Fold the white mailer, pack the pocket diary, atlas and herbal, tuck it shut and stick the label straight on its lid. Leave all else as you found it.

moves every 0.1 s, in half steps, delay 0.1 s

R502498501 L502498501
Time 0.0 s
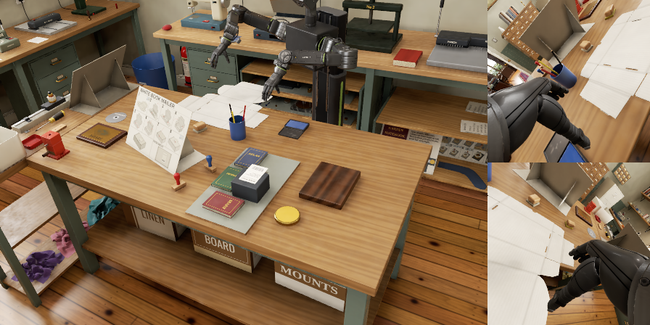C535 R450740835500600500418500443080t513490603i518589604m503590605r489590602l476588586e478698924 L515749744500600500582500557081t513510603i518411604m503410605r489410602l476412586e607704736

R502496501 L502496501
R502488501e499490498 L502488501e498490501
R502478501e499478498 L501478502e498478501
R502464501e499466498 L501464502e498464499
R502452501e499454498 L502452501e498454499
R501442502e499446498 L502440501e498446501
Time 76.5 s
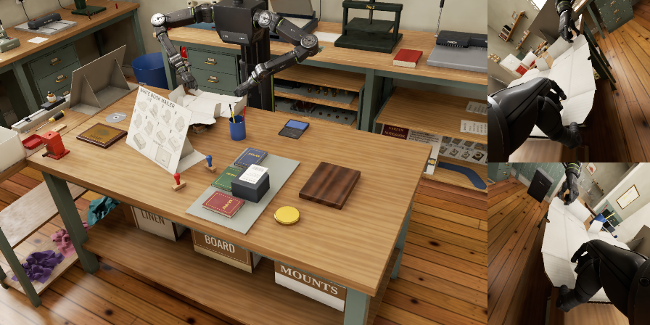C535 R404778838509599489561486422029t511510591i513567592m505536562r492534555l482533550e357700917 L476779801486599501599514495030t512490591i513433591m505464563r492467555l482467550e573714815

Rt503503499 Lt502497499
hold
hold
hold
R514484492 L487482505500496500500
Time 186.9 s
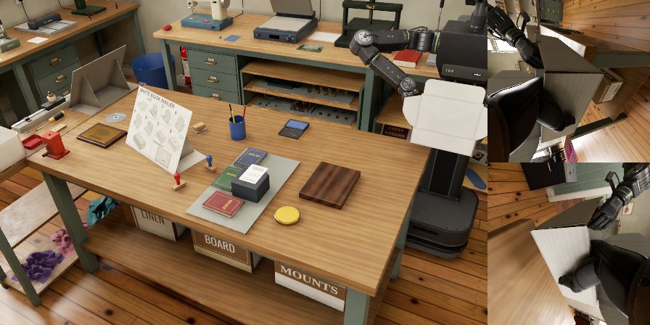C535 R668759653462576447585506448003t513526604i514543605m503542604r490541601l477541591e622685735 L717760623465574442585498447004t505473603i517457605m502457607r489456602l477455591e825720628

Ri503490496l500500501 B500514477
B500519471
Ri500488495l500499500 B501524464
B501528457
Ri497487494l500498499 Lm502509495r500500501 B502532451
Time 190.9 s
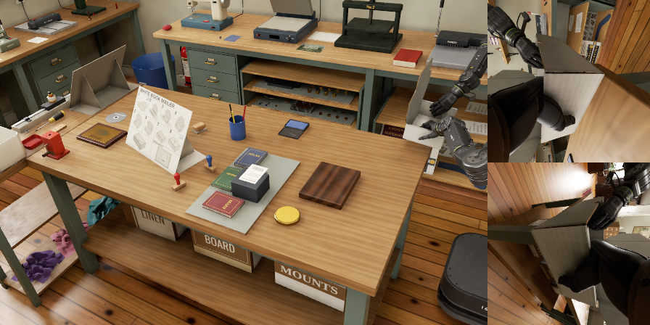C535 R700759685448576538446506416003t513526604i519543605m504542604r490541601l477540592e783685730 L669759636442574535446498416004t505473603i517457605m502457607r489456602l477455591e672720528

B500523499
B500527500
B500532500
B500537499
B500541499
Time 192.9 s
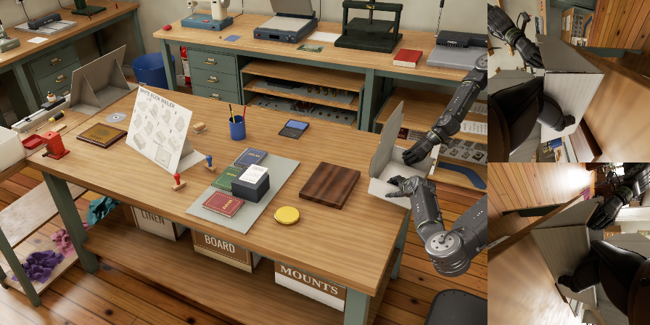C535 R637759591449576539445506417003t513526604i519542606m504542604r490541601l478540591e721686635 L605760543443574536445498417004t505473603i517457605m502457607r489456602l477455591e607720435

B500573499
Lt499475490i498517491m501509496 B500573498
B500572499
B500570499
B500568499
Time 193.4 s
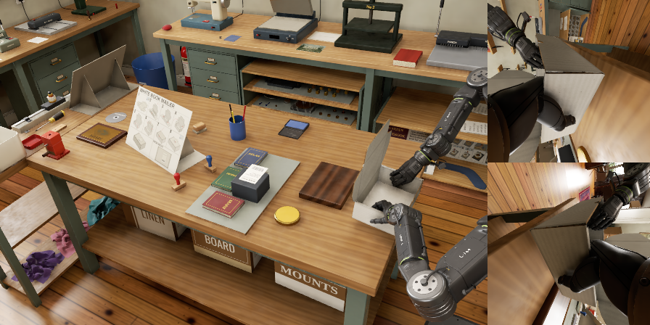C535 R616759560449576540445506417003t513526604i519542606m504542604r490541601l478540591e700686604 L584760512443574537444498417004t505474604i517458605m503457607r489456602l477455591e585720404

Li498518490 B500566499
B500564499
B500561499
B500558498
B500554499
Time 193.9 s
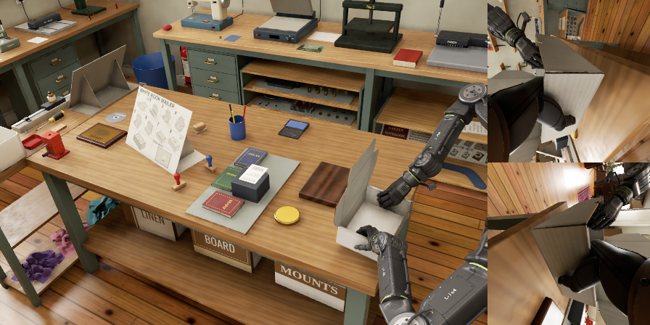C535 R597759533449576540444506417003t513526604i519542606m504542604r490541601l478540591e681685576 L565760485443574537444498417004t505474604i518458605m503457607r489456602l477455591e566720378

B500551499
B500547499
B500543499
B500539500
B500534500
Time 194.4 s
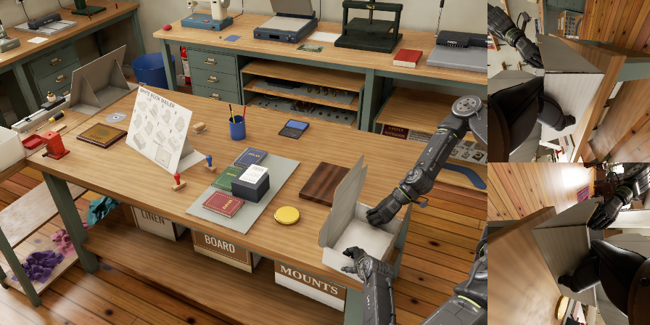C535 R584759513449576540444506417003t513526604i519542606m504542604r490541601l478540591e668685557 L552760466443574537444498417004t505474604i518458605m503457607r489456602l477455591e552720358

B500530499
B500525499
B500520499
B500515500
Rt502529487i497485493l502498499 B500510500
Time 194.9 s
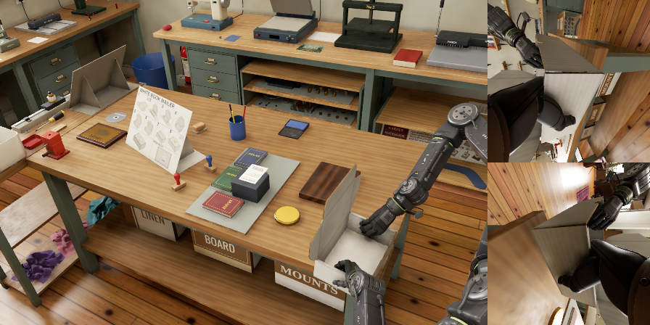C535 R577759503449576540444506417003t513526604i519542606m504542604r490541601l478540591e661685546 L544760456444574537443498418004t505474604i518458605m503457607r489456602l477455591e545720348

hold
B500502498
B500505493
B501510485
B501515478
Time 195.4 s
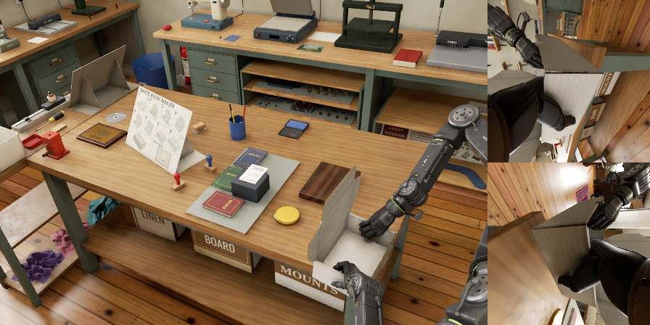C535 R577759503450576541442506419003t514526604i519542606m504542604r490541601l478540591e662685544 L544759456444574538442498419004t505474604i518458605m503457607r489456602l477455591e542720348

B501519471
B500523464
B501528457
B501532451
B502536445
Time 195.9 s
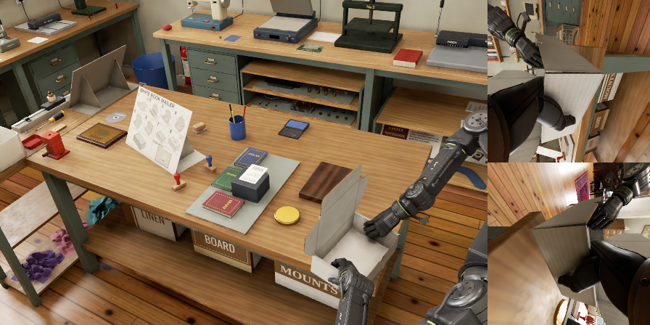C535 R582759502456576548432506427003t514526604i519542606m504542604r490541601l478540591e671686531 L542759460450574546431498428004t505474604i518458605m503457607r489456602l477455591e525720354

B502539440
B503542435
B503545430
B503548426
B503551423
